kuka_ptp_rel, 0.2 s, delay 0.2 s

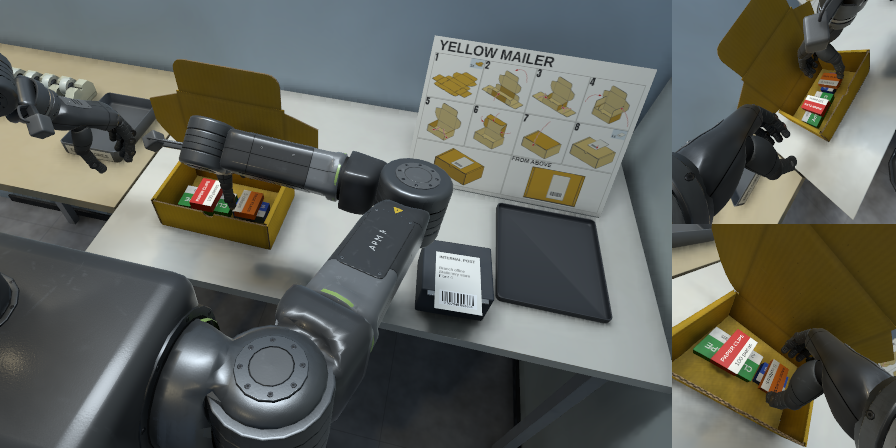R joints 83 18 -87 107 42 -89 85, 477 16 81, 0 0 -100, 100 4 0, 68, tips 15 5 124, 21 88 125, 4 88 125, -13 88 121, -27 89 109. L joints 52 62 -36 129 69 -80 24, 415 218 157, 0 0 -100, -86 52 0, 31, tips 14 -24 124, 21 -69 125, 4 -69 125, -12 -70 122, -28 -73 109. Torso joints 255. Base. Camera -76 -289 712, 62 13 -77, 23 -97 3

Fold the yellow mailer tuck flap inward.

R: PTP_REL {A1 1.50, A2 -0.31, A3 1.77, A4 0.53, A5 2.03, A6 -1.25, A7 -1.25}
R: GRIP(55.4)
R: SET_thumb({thumb_x -0.4, thumb_y -0.2, thumb_z 0.0})
R: SET_index({index_x 0.0, index_y -1.6, index_z 0.0})
R: SET_middle({middle_x 0.0, middle_y -2.5, middle_z 0.0})
R: SET_ring({ring_x 0.0, ring_y -3.3, ring_z 0.0})
R: SET_little({little_x -0.3, little_y -2.1, little_z 0.1})
L: GRIP(30.8)
